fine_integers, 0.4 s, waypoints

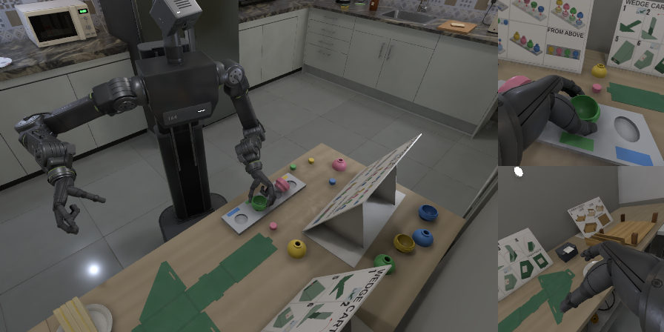R 506 -388 232, 59 60 -53, 71 -70 0, 81, tips 13 -11 103, 20 89 104, 5 90 105, -8 34 56, -18 33 50. L 514 110 38, 52 -54 -67, -71 -70 1, 52, tips 13 -6 105, 20 -71 105, 5 -72 105, -9 -35 47, -18 -34 43. Base. Camera 1115 -247 796, -68 35 -65, 46 89 0
50602,-38773,23194,-22723,-9535,-12540,8060,1265,-1058,10322,1972,8897,10428,528,8961,10529,-810,3411,5603,-1803,3326,5011,51437,11002,3800,24054,-9971,10694,5245,1327,-649,10470,2027,-7090,10534,527,-7217,10516,-865,-3460,4749,-1786,-3364,4340,0,0,0

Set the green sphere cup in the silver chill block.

50591,-38819,23173,-22726,-9536,-12540,8060,1252,-1034,10329,1975,8898,10428,530,8962,10528,-810,3415,5591,-1754,3256,5075,51351,10986,3409,24051,-9979,10679,5584,1332,-515,10467,2033,-7311,10540,528,-7426,10524,-884,-3473,4717,-1804,-3310,4335,0,-1,0
